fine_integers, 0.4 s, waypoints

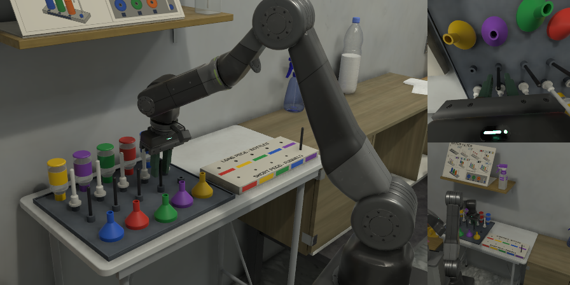R 634 24 71, 14 -3 -99, 18 98 0, 26. Base. Camera -124 902 641, 51 -76 -39, -82 -57 2
63439,2399,7050,2742,29892,-191,2567,0,0,0

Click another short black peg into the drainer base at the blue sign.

63419,2451,7092,2743,29894,-181,409,16,0,-3
